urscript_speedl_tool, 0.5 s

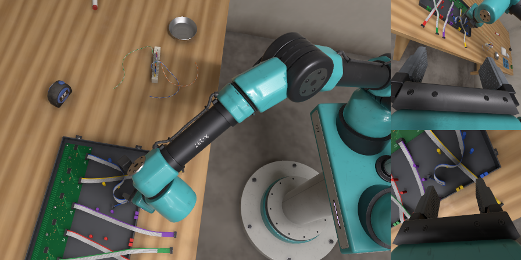R -54 905 210, -44 84 33, 48 -9 87, 65. L 256 739 -46, -80 44 41, 15 -52 84, 94. Camera 1010, 10 92 38, 99 -10 0

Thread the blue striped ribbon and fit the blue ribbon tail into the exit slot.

speedl(in_tool([0.008, -0.136, 0.037, -0.15, 0.19, 0.59]), a=5) # right
rq_move(88) # right
speedl(in_tool([0.000, 0.000, 0.000, 0.00, 0.00, 0.00]), a=5) # left
rq_move(0) # left
